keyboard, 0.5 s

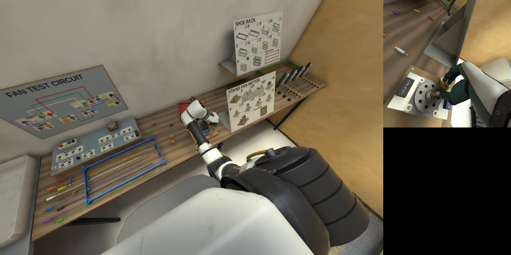R 113 659 487, -2 100 0, 94 1 35, 19, tips 15 30 123, 24 63 125, 6 65 125, -10 43 56, -22 42 51. Base. Head -29 55. Camera 1553, 0 82 57, 100 0 0

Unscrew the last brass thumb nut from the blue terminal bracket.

> f1 e12 l1 z3 thumb 0 -3 0 index 0 2 1 middle 0 1 0 ring 0 -3 8 little 1 -2 6
